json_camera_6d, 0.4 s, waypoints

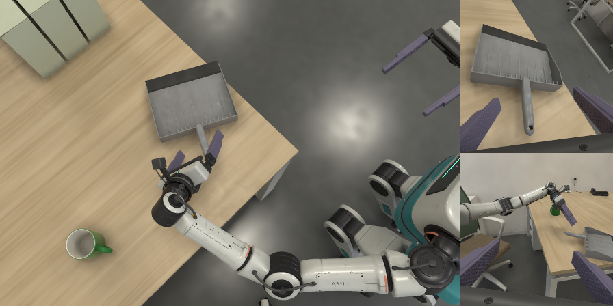R 416 -150 912, -77 61 19, -52 -77 36, 128. L -84 -19 1068, 20 -55 81, 79 -39 -46, 128. Camera 1148, 0 -25 -97
{"right": {"position": [0.416, -0.150, 0.912], "rotation": [-0.367, -0.175, -0.913, -0.522, -0.774, 0.358], "gripper": 0.128}, "left": {"position": [-0.084, -0.019, 1.068], "rotation": [-0.575, -0.733, -0.362, 0.794, -0.395, -0.462], "gripper": 0.128}}

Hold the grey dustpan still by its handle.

{"right": {"position": [0.416, -0.150, 0.912], "rotation": [-0.367, -0.175, -0.914, -0.522, -0.774, 0.358], "gripper": 0.128}, "left": {"position": [-0.085, -0.029, 1.086], "rotation": [-0.559, -0.765, -0.320, 0.806, -0.410, -0.427], "gripper": 0.128}}
